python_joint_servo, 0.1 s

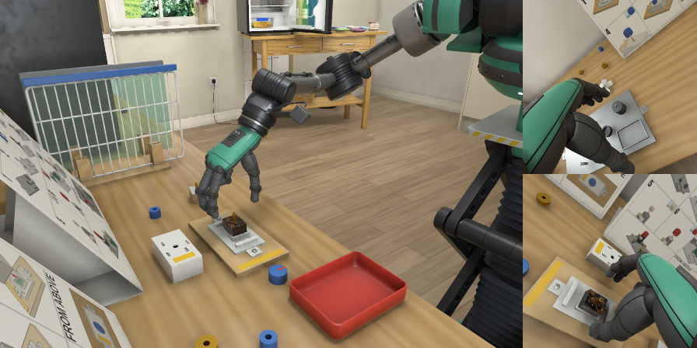R joints 30 52 -28 104 38 -67 32, 545 -290 84, -1 1 -100, 100 -1 -1, 73, tips 15 3 124, 24 91 126, 7 91 126, -10 40 66, -22 39 59. L joints 22 26 0 131 25 -106 18, 456 247 210, 0 0 -100, -100 0 0, 96, tips 15 12 123, 21 -106 124, 4 -106 125, -13 -107 122, -28 -104 102. Torso joints 254. Base. Camera 849 259 420, -51 -76 -41, -83 56 -2
right.servo_j([0.530, 0.899, -0.496, 1.815, 0.664, -1.167, 0.559])
right.gripper.move(0.073)
right.move_thumb(0.015, 0.003, 0.124)
right.move_index(0.024, 0.091, 0.126)
right.move_middle(0.007, 0.091, 0.126)
right.move_ring(-0.010, 0.040, 0.066)
right.move_little(-0.022, 0.039, 0.059)
left.servo_j([0.379, 0.453, -0.006, 2.292, 0.436, -1.842, 0.310])
left.gripper.move(0.096)
left.move_thumb(0.015, 0.012, 0.123)
left.move_index(0.021, -0.106, 0.124)
left.move_middle(0.004, -0.106, 0.125)
left.move_ring(-0.013, -0.107, 0.122)
left.move_little(-0.028, -0.104, 0.102)
torso.move(0.254)
base.move(0.000, 0.000, 0.000)

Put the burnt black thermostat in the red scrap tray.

right.servo_j([0.504, 0.886, -0.508, 1.790, 0.638, -1.126, 0.560])
right.gripper.move(0.054)
right.move_thumb(0.015, 0.015, 0.124)
right.move_index(0.024, 0.080, 0.126)
right.move_middle(0.007, 0.079, 0.126)
right.move_ring(-0.010, 0.040, 0.065)
right.move_little(-0.021, 0.039, 0.060)
